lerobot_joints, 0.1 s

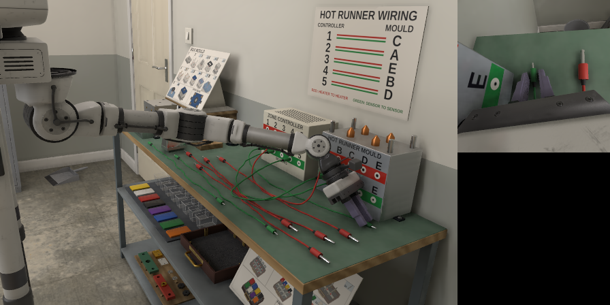R joints -5 81 89 49 72 47 41, 927 -376 17, 22 -66 -72, -96 -28 -4, 21. Torso joints 632. Base. Camera 147 -995 505, 48 82 -32, 87 -50 3
{"j1.pos": -5.2, "j2.pos": 80.7, "j3.pos": 88.9, "j4.pos": 49.4, "j5.pos": 72.4, "j6.pos": 47.0, "j7.pos": 41.5, "grip.pos": 19, "t1.pos": 632.2, "forward.pos": 0.0, "left.pos": 0.0, "turn_left.pos": 0.0}

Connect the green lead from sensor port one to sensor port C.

{"j1.pos": -5.2, "j2.pos": 80.7, "j3.pos": 88.9, "j4.pos": 49.4, "j5.pos": 72.4, "j6.pos": 47.0, "j7.pos": 41.5, "grip.pos": 0, "t1.pos": 632.2, "forward.pos": 0.0, "left.pos": 0.0, "turn_left.pos": 0.0}
